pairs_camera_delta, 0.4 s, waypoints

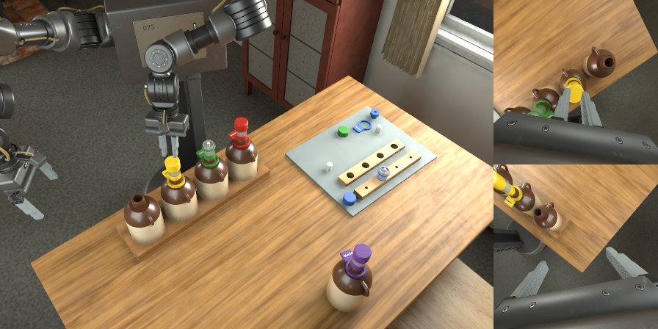R -494 73 1047, 25 63 74, 1 76 -65, 110. L -221 -36 1230, -3 79 61, -99 -11 9, 21. Base. Camera 1234, 0 -65 -76

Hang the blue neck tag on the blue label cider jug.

R: position x=+0 y=+1 z=+0 | L: position x=-1 y=-2 z=-4 rotation rx=+0.3 ry=+0.0 rz=+0.0 | base forward=-1 left=+0 turn_left=+0.0
